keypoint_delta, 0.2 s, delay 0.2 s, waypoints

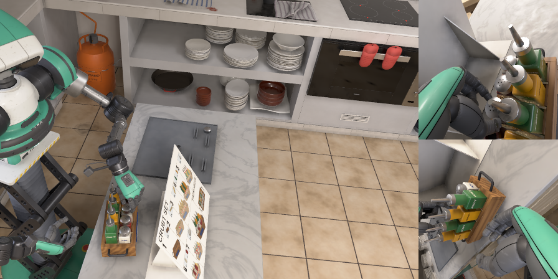R -362 1093 783, 30 7 95, 63 74 -26, 30, tips 15 24 125, 21 70 125, 4 69 125, -12 70 122, -28 72 109. L -189 1118 890, 0 100 -1, -71 0 71, 20, tips 14 -19 124, 15 -64 125, 7 -44 64, -10 -42 58, -21 -41 52. Base. Camera 1232, 6 66 75, 100 -9 0

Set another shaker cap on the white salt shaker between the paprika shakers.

R501499500496499501502506499t500500500m500500500r500500500l500499500 L500499499504500499497500505t500499500i500500500m500499499r500499500l500500499 B500500500
